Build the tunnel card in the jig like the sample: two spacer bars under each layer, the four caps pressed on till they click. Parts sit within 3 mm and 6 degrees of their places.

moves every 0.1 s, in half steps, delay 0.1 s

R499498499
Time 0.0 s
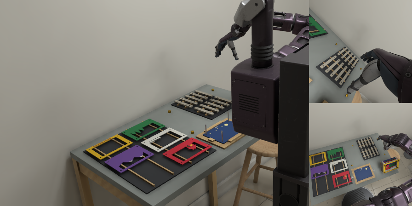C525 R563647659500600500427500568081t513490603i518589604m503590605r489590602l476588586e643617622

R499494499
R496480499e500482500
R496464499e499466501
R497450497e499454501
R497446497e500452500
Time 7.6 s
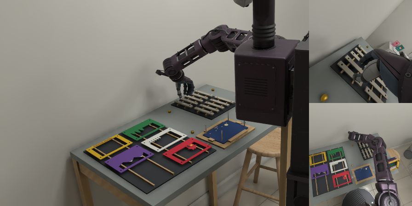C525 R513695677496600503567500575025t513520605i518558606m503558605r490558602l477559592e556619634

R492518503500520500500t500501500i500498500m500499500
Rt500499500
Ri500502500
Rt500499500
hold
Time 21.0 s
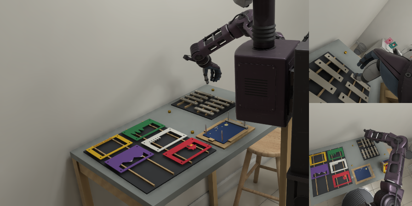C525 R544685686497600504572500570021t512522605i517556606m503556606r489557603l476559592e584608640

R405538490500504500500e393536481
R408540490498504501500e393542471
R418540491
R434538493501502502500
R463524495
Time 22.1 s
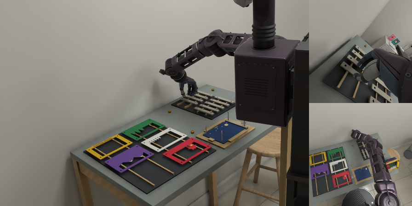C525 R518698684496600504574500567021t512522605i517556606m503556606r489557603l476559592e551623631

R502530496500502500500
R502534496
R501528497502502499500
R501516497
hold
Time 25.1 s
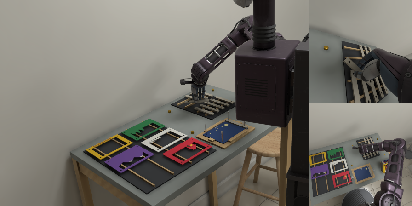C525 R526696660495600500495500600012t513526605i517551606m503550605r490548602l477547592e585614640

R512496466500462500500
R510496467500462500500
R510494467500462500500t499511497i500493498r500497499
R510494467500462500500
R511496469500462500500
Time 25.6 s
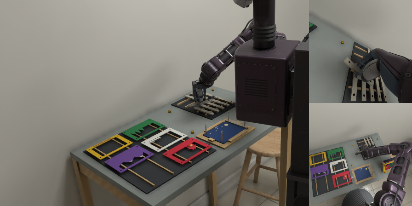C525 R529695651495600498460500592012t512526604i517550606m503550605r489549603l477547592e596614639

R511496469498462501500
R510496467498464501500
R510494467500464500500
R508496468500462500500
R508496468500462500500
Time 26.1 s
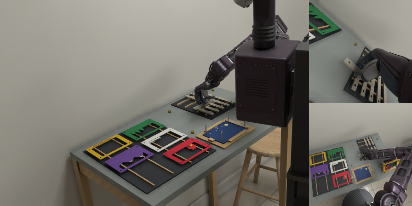C525 R532693643496600497432500573012t512526604i517550606m503550605r489549603l477547592e607615637

R510496467500462500500
R510496467500462500500
R509496470500464500500
R508496468500464500500e531510485
R509494466500462500500
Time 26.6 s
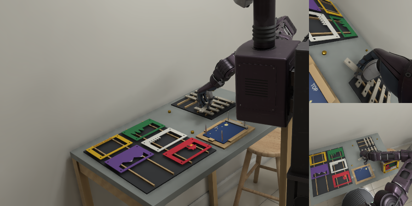C525 R535693635497600496411500546012t512526604i517550606m503550605r489549603l477547592e615617634

R510496467499462498500
R510496467499462498500
R510496467500462500500
R509496466500462500500
R510496465500462500500
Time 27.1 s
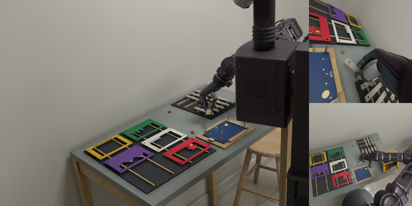C525 R537691627499600495401500513012t512526604i517550606m503550605r489549603l477547592e620618632

R510496465500460500500e505494497
R510496465500462500500
R509496463500462500500
R509496463500462500500
R511494462500462500500
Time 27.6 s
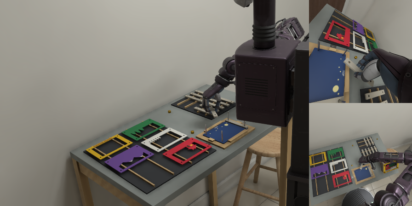C525 R540690618501600495402500478012t512526604i517550606m503550605r489549603l477547592e621618631

R513496461500460500500t500511497m501498499r501496498
R512496459500462500500
R512494459500462500500
R511494457500462500500r500498499
R512494459499464498500
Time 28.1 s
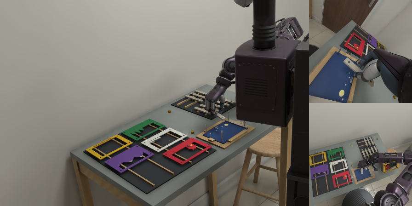C525 R544689608502600495416499446012t512525604i517550606m504550605r489548602l477547592e621618631

R508496471499478498500
R502500489500492500500
hold
hold
hold
hold
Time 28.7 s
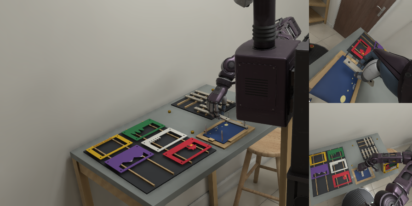C525 R545689604503600496424500435012t512525604i517550606m504550605r489548602l477547592e619617632

hold
R497500499
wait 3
B498501505
B494502519
B488504536
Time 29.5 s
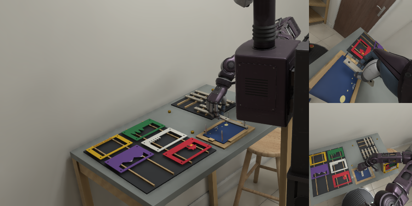C525 R545689603503600495424500435012t512525604i517550606m504550605r489548602l477547592e618617632

B484505546
B484505545
B489503533
hold
hold
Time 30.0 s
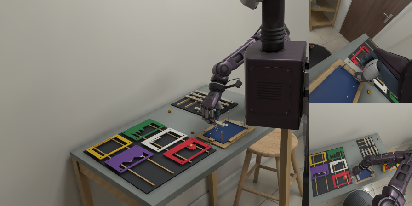C525 R538689592504600496434500425012t512525604i517550606m504550605r489548602l477547592e607617631

hold
R498500496
hold
hold
hold
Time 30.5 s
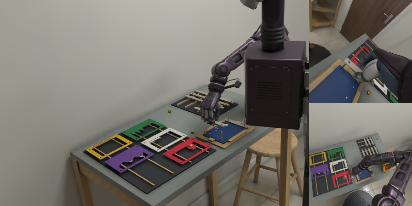C525 R538689592504600496434500425012t512525604i517550606m504550605r489548602l477547592e606617632

R499502498
R500516496498504501500
R499530494496508502500
R499528494496508502500
R498518496
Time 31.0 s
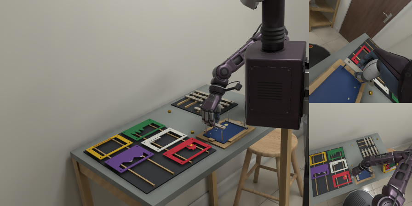C525 R538692592503600495432498427012t512525604i517550606m504550605r489548602l477547592e605618632

R499508498
hold
hold
R498520496
R498540496e481512502
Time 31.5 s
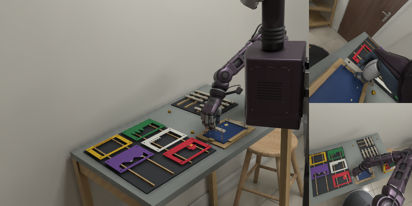C525 R538695591503600494431497428012t512525604i517550606m504550605r489548602l477547592e604618632

R499546498e481518502
R499540498e481518502
R498526496e487512501
Re496502502
R501500497
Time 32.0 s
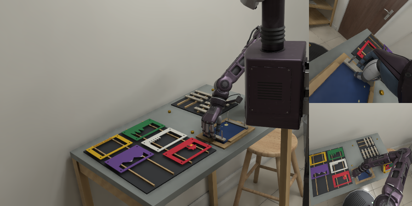C525 R538704591503600494431497428012t512525604i517550606m504550605r489548602l477547592e599621633

hold
hold
hold
Rt500506499i500497499m500499500r500499500
Rt500499500i500499500m500499500r500499500
Rt500498500i500502500m500502500r500502500l500502500
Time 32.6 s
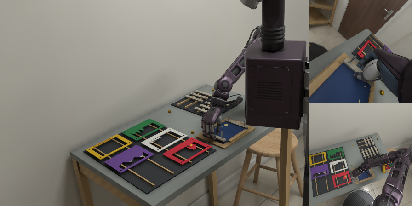C525 R538704591503600494431497428013t512525605i517550606m504550605r489548602l477547592e599621633

Rt500496500i500504500m500505500r500505500l500505500
Ri500505500m500505500l500505500
Rt500498500i500505500r500504500l500505500
Rt500500499i500503500
Rt500501500m500501500
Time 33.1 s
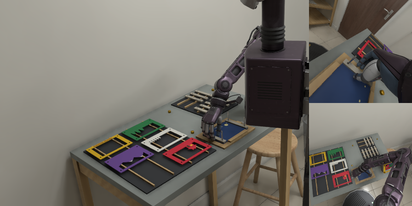C525 R538704591503600494431497428022t512521605i517556606m504555605r489553602l477552592e599621633

R499482498r500501500
R499452498
R493436499500494500500r500503500l500505500
R485436500500486500500m500501500
R476454504500476500500i500500499
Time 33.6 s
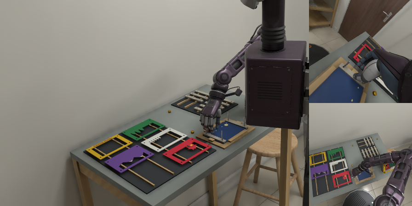C525 R537695591503600494433497426022t512522605i518557606m504555605r489556602l477556592e603619632

R466478507497470499500
R459496507497466499500t500501500r501500500
R457500506498464501500
R460502505498462501500
R463504506500464500500
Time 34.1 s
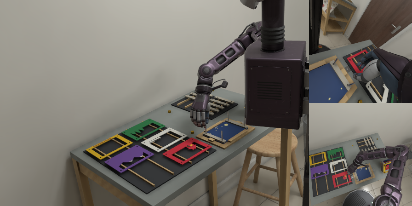C525 R528691593505600493457496410021t512522605i518557605m504556605r490557602l476558592e592619634

R465506505499464498500
R465506505499464498500
R466506507498464501500
R466506507498464501500e437504491
R465506505499464498500
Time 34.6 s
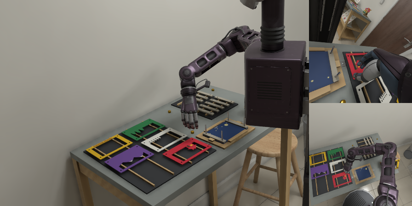C525 R519692596507600493489494401021t512523605i518557605m504556605r490557602l476558592e575622634

R465506505499464498500
R465508505500464500500
R463510506500464500500e432506476
R463514506499464498500e425502470
R465520505499464498500e423502465
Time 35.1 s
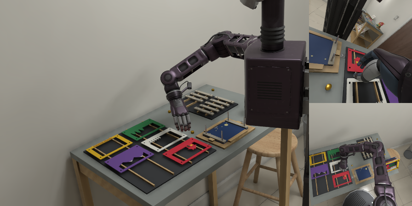C525 R510695598510599495523493403021t512523605i518557605m504556605r490557602l476558592e557624629

R473518503502472499500e440504470
R487508500503486501500
hold
hold
hold
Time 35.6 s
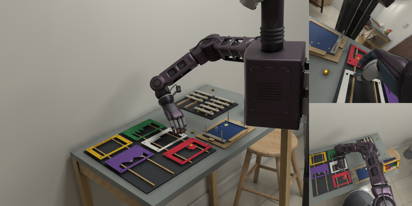C525 R505697598511599497538493408021t512523605i518557605m504556605r490557602l476558592e545624624

hold
B501500501
B504503510
B511509526
B518516543
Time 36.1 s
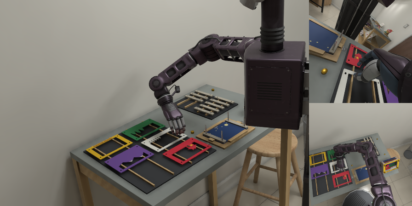C525 R503697597511599497540493409021t512523605i518557605m504556605r490557602l476558592e544624623

B524520556
B526523563
B526523563
B523520556
B518515544
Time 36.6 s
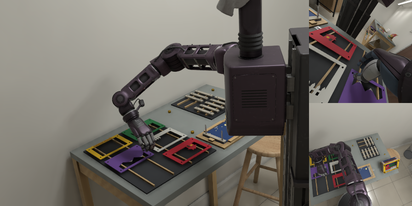C525 R470698571512599500558493419021t512523605i518557605m504556605r490557602l476558592e507624607

B512510528
R504498501 B504504511
hold
hold
hold
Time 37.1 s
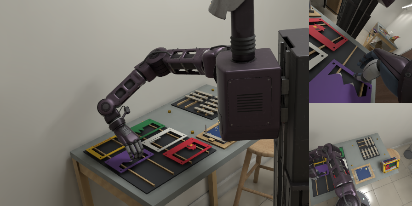C525 R462697561512599501564493423021t512523605i518557605m504556605r490557602l476558592e493624597

hold
hold
hold
hold
R504516500
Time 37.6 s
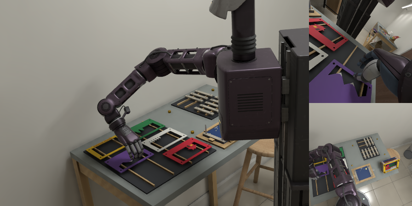C525 R462698561512599501564493423021t512523605i518557605m504556605r490557602l476558592e493624597

R504536498500502500500
R504542498
R504534498
R502520500
R502506498
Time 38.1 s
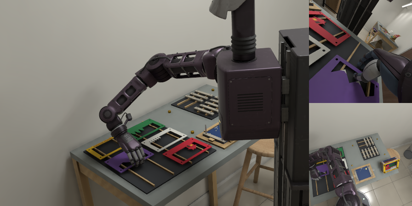C525 R462706561512599500563493423021t512523605i518557605m504556605r490557602l476558592e492629596

hold
R502498498
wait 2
R502498500
R504498500
hold
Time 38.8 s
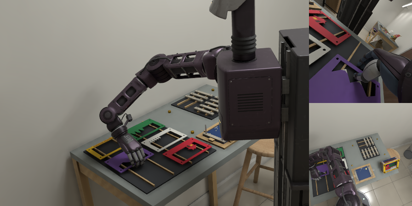C525 R462706561512599500563493423021t512523605i518557605m504556605r490557602l476558592e492630595

R502498498
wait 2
Rt500506499i500496500m500496500r500495500l500495500
hold
Rt500505500i500496500m500496500r500494500l500494500
Rt500503500i500496500m500496500r500494500l501494500
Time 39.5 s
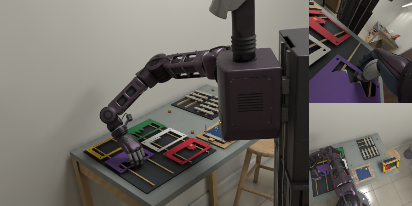C525 R462706561512599500563493423013t512527604i518553605m504553605r490553602l476554592e492630596

Rt500503500i500496500m500496500r500494500l501494500
Ri500496500m500495500r500499500l500494500
Rt500499500i500496500m500495500l500494500
Rt500503500i500499500m499500500r500498499l500499500
Rt501509497i500497499m500500499r500498499
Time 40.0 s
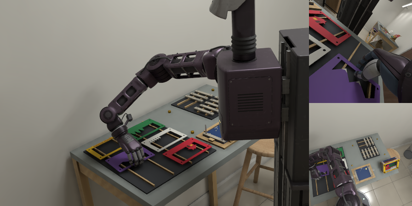C525 R462706561512599500563493423009t512527605i518549606m504548606r490549603l477545592e492630596

Rt502516495i500495498m500499499r500498499
R502490498t502516494i500493497m500497498r500498499
R502472498t501515495i499491497m500495498l500499500
R502454500t500510497i499493498r500499500e508468515
R502442500t500505499m500498500e504458514
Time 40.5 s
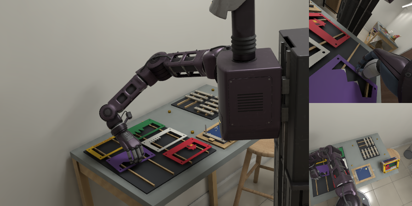C525 R462702561512599500563493423000t513539602i517546604m503546604r490546601l477546592e493628596

R502452498t501506498i500495498m500499500l500499500e503464510
R502474498t500498503i500497501m500498502r500496500l500498500
Rt500498502m500497501
Ri500495500
Rt501506498i500494498m500498499
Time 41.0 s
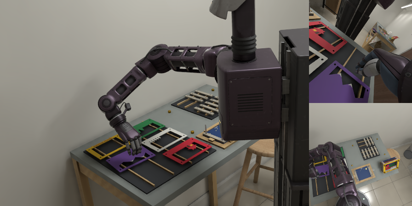C525 R462694561512599500563493423000t512536605i517545606m503543605r490543602l477544592e493621599

Rt501506498i500495498
hold
R502502498t501504499i500497499l500501500
R502510498500502500500t500499499i500501499m500503500r500504501l500504500
R501520496500506500500t500491500i500507500m500510500r500509501l499510500
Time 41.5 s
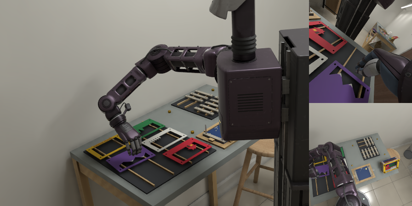C525 R462695561512599500563493423000t513537604i518544606m503543605r490543602l477544592e493622599

R501526494500508500500t500487500i500511499m500512500r500512500l500513500
R501528494500506500500t500488501i500510500m500510501r500510500
R501528496500506502500l501506500
R502526498500508502500t500497500m500502500
R502526500502508500500
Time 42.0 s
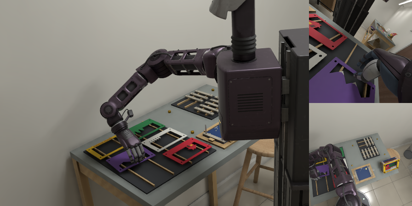C525 R462702561512599499558493419020t512523605i518555605m503556606r490556602l477558592e493626598

R502524500
R502514498500502500500
hold
R502500498
hold
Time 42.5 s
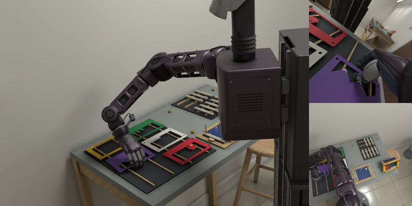C525 R463706561512599499555493417020t513523604i518556605m503556605r490556602l477558592e494629597

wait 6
Rt500505500i500495500m500495500r500494500l500495500
hold
Rt500505500i500495500m500495500r500494500l500494500
Rt500504500i500495500m500495500r500494500l500494500
Rt500504500i500495500m500495500r500494500l500494500
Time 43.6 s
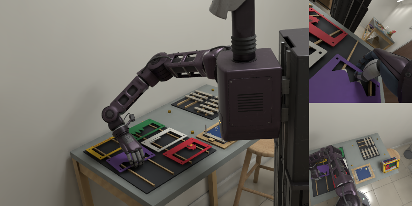C525 R462706561512599499556493417011t513527604i518551605m503551605r490551602l477553592e493629597

Rt500499500i500494500m500495500r500499499l500494500
Rt500504499i499498499m500499499r500498499l500495499
Rt501511497i499496498
Rt501517494i499495497m501499498
Rt501517494i500493497m501497499r500498499
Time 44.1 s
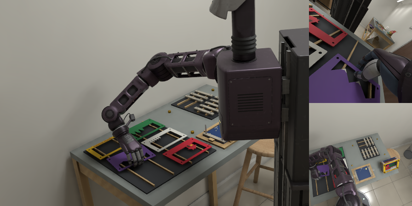C525 R462706561512599499556493417008t513527605i518548606m503548605r489547602l477545591e493629597

R502494498i500491497m500496499r501497499
R502478498t501514495i499490496m500495498
R502460498e505470511
R502446498t500514495e506460513
R502444498
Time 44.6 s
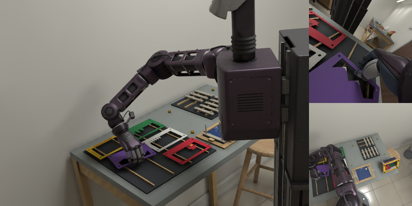C525 R463702561512599499556493417006t514529604i517549605m503548605r490546602l477544591e494626598

R502464498
hold
hold
hold
hold
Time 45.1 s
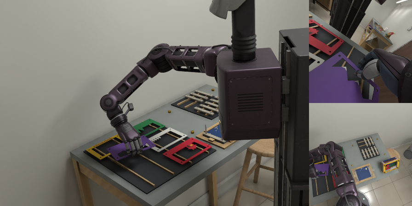C525 R463695561512599499556493417006t514529604i517548605m503547605r490546602l477544591e495621600

R503496510500516500500
R507496521500532500500
R509494527500538502500t499515495i500491497m500497499r500498499
R511494525500538502500
R509494523500540500500
